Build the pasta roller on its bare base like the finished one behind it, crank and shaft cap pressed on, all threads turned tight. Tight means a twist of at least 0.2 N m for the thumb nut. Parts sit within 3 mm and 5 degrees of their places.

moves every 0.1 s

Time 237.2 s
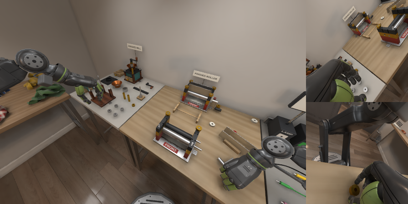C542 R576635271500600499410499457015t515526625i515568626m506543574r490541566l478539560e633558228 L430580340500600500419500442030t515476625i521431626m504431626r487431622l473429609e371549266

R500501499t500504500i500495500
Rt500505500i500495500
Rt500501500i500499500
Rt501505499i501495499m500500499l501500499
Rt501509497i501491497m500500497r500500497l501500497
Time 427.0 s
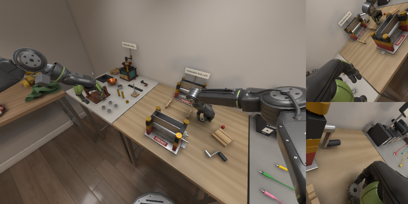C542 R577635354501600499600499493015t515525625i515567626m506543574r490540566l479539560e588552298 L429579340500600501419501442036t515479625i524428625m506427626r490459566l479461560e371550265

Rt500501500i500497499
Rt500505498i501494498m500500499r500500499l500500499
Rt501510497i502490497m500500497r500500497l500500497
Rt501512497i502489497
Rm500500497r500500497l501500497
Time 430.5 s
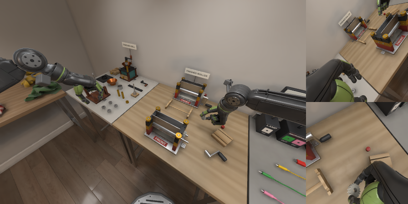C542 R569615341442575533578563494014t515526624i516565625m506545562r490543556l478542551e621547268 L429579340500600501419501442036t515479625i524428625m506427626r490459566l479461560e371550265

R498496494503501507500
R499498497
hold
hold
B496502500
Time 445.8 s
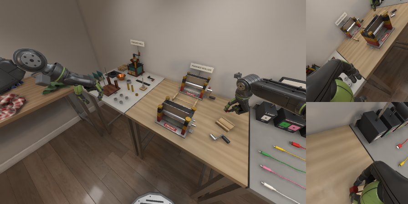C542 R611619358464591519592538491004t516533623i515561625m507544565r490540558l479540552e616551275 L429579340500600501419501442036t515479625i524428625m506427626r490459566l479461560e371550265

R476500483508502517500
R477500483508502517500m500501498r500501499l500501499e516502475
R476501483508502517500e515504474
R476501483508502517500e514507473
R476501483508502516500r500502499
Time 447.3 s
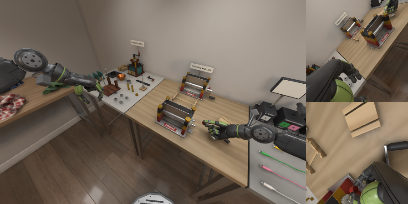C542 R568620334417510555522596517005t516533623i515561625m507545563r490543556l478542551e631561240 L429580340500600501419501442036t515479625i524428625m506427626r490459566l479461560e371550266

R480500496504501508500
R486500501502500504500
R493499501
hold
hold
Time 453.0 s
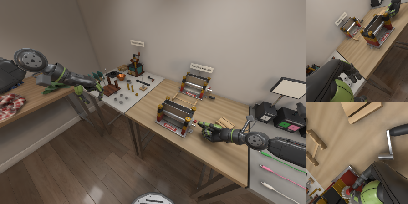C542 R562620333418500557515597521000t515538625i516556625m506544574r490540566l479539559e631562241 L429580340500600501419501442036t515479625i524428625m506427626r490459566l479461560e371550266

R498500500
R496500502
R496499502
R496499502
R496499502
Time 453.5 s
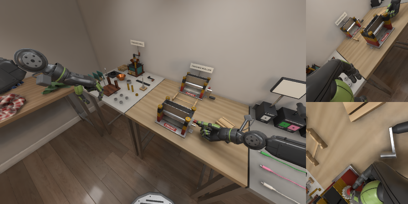C542 R560620334418500557515597521000t515538625i516556625m506544574r490540566l479539559e631562243 L429580340500600501419501442036t515479625i524428625m506427626r490459566l479461560e371550266

R496498502
R495498502
R494499503500499500500
R493498504
R492498504
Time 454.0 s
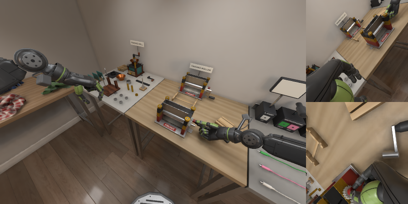C542 R559621335417501556515597521000t515538625i516555625m506544574r490540566l479539559e630562246 L429579340500600501419501442036t515479625i524428625m506427626r490459566l479461560e370550266

R490498505
R488498506i500501501
R487497507i500502501
R486497509t500500499
R497499501500500500500i499503501 B500500500
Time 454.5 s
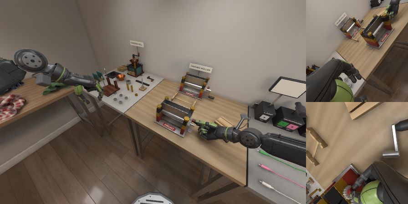C542 R557621336418501557515597521000t515537624i516554625m506544574r490540566l479539559e628562248 L429579340500600501419501442036t515479625i524428625m506427626r490459566l479461560e369550267

R497498501i499504501
Rt500501500
hold
R496498501500499500500
Ri500499500
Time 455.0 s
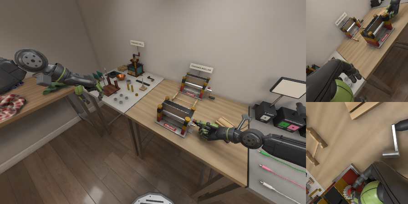C542 R559620335418501557515597520000t515537624i516559626m506544574r490540566l479539559e630562246 L429579340500600501419501442036t515479625i524428625m506427626r490459566l479461560e370550266

Rt501499501i500500499
R499498500t501487501i499512499
R502498497501499500500t501484500i499514498
R503498496t501483500
R503499497500500500500t500494500i500503500
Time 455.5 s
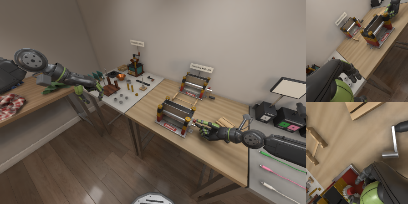C542 R560620334417500556515597521019t516523624i515571624m506544574r490540566l479539559e631562244 L429580340500600501419501442036t515479625i524428625m506427626r490459566l479461560e371550266

Rt499501500i500498501
hold
Rt500503500
hold
Rt500501500
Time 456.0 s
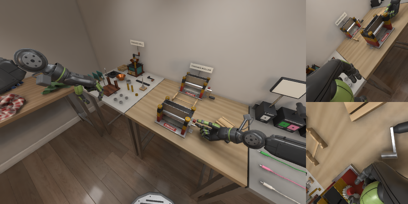C542 R560620334417500556515597521017t515525624i515569625m506544574r490540566l479539559e631562244 L429580340500600501419501442036t515479625i524428625m506427626r490459566l479461560e371550266

R498499500
R496499502
R493499503
R493499504
R494499503
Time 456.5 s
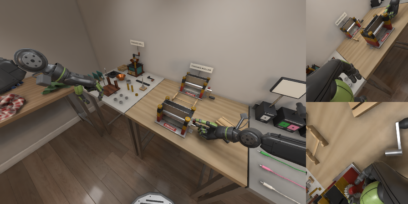C542 R557620336417500556515597521016t515525624i515569625m506544574r490540566l479539559e630562246 L429580340500600501419501442036t515479625i524428625m506427626r490459566l479461560e371550266

R496499502
hold
hold
Rt500501500i500499500
Rt500505500i500495500
R499499499
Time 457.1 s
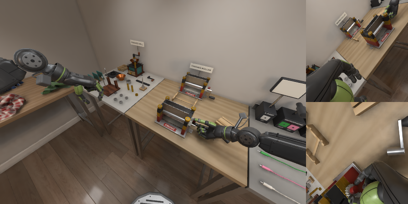C542 R557620337417500556515597521013t515527624i515566626m506544574r490540566l479539559e630562248 L429580340500600501419501442036t515479625i524428625m506427626r490459566l479461560e371550266

Rt500505500i500495500
Rt500504500i501494500
Rt500504500
Rt500504500i501494500
Rt500501499i500497499
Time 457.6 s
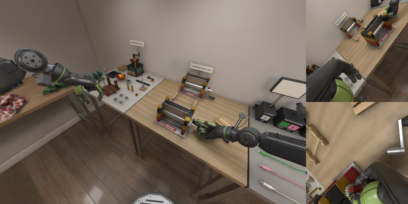C542 R556620337417500556515597521006t515532625i516561626m506544574r490540566l479539559e630562248 L429580340500600501419501442036t515479625i524428625m506427626r490459566l479461560e371550266

Rt500505498i500493498m500500499r500500499
Rt500510497i501490496m500500497r500500497l500500497
Rt501512497i502489496
Ri502489496m500500497r500500497
Rm500500497r500500497l501500498
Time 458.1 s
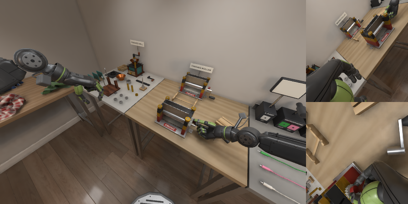C542 R556620337417500556515597521004t515533624i516560625m507544571r490540563l479539556e630562248 L429580340500600501419501442036t515479625i524428625m506427626r490459566l479461560e371550265

Rm500500497l501501498
Rm500500497r500500497l501501498
Rm500500497r500500497l500500498
hold
Rm500500497r500501497l500500498
hold
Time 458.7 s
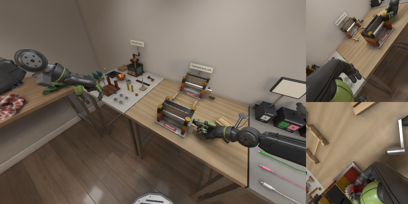C542 R556620337417501556515597521004t515533624i516560625m507544566r491540558l479540553e630562248 L429580340500600501419501442036t515479625i524428625m506427626r490459566l479461560e371550265

Rm500500497
Rm500501498r499501499l500501499
hold
R499498499
Rr500502499l500501499
hold
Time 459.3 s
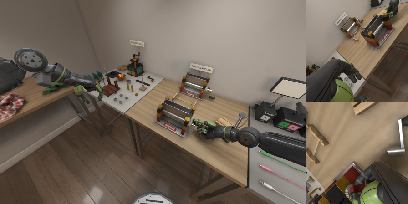C542 R556620337417501556515597521005t515533624i516560625m507545563r490542556l478541551e630562248 L429580340500600501419501442036t515479625i524428625m506427626r490459566l479461560e371550265

hold
hold
R501499499t501509497i501489497
R501499498i501490497
R502499497t501508498
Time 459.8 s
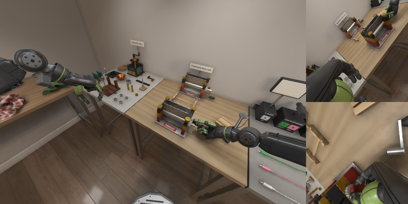C542 R557620336417500556515597521005t515533624i515560626m507545563r490543556l478542551e630562247 L429580340500600501419501442036t515479625i524428625m506427626r490459566l479461560e371550265

R502499497
R502499498
R500499499t501508498
hold
Ri501491497
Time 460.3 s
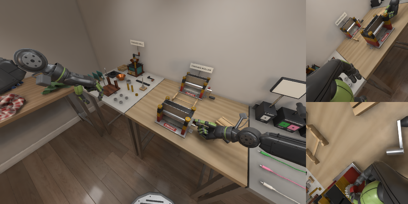C542 R557620336417500556515597521005t515533624i516560626m507545563r490543556l478542551e630562247 L429580340500600501419501442036t515479625i524428625m506427626r490459566l479461560e371550265

hold
hold
hold
R499499500
R498499500t501506498i501493498
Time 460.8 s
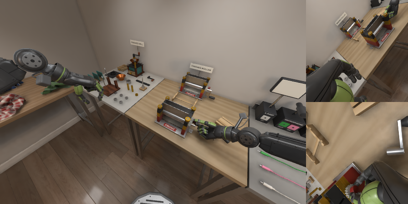C542 R557620337417500556515597521005t515533624i516560625m507545563r490543556l478542551e630562247 L429580340500600501419501442036t515479625i524428625m506427626r490459566l479461560e371550265

Rt500502499i500498499
Rt500499500i500501500
Rt500497500i500503500
Rt500495500i499505500
Rt500491500i499509500m500498503r500498504l500498504
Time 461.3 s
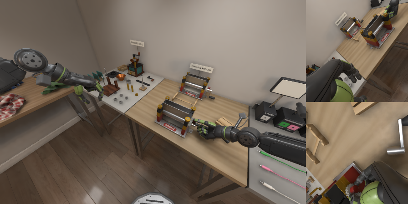C542 R556620337417500556515597521011t515529624i515564625m507545563r490543556l478542551e630562248 L429580340500600501419501442036t515479625i524428625m506427626r490459566l479461560e371550266

Rt500494500m500499504r500499503l500499503
Ri500504500m500499507r500498507l501498506
Rm500500504r500499504l500499503
Rr500500504l500500503
Rm499500502r500500502l500500502
Rr500500502
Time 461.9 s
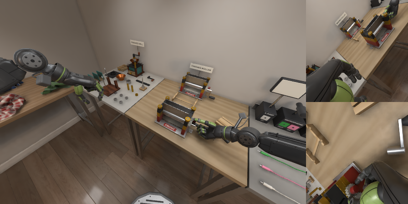C542 R556620337417500556515597521018t515524624i515570625m506544570r490541564l478540558e630562248 L429580340500600501419501442036t515479625i524428625m506427626r490459566l479461560e371550266

R500498499m500500502r500500502
Rm500500502r500500502l501500501
R501499498m500500502r500499501
R508499493m500500502r500499501
R517498488m500500502l500499501
